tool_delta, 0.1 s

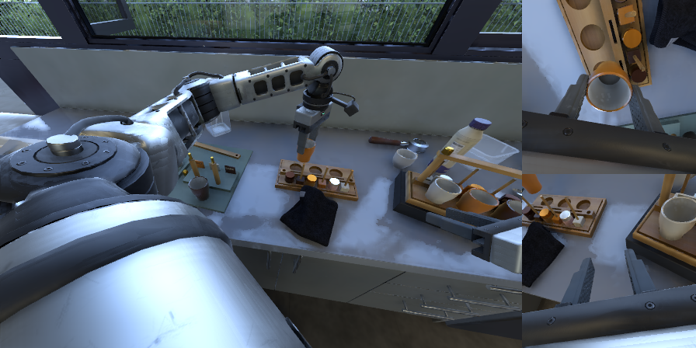R 377 315 191, -19 58 80, 97 0 23, 41. L 137 309 433, 0 100 0, -67 0 -75, 52. Base. Head 48 45. Camera 438, 0 71 71, 100 0 0

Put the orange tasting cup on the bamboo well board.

R500500500 L526472527501501511489 B500500500
